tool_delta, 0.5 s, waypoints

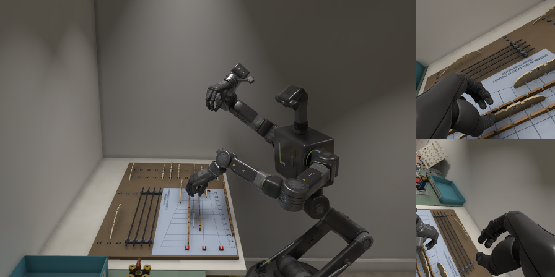R 39 373 1615, -27 94 -22, -72 -35 -60, 14, tips 15 33 124, 24 61 125, 6 61 126, -10 40 66, -21 39 60. L -25 713 1439, -8 98 20, 100 7 7, 13, tips 15 -33 124, 24 -61 125, 6 -61 125, -10 -40 66, -21 -39 59. Base. Camera 820, 1 31 95, 100 -4 0

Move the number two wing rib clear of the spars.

R500500500500500500499t500500500i500500500m500500500r500500500l500500500 L500493524500502502501t500500500i500500500m500500500r500500500l500500500 B500500500
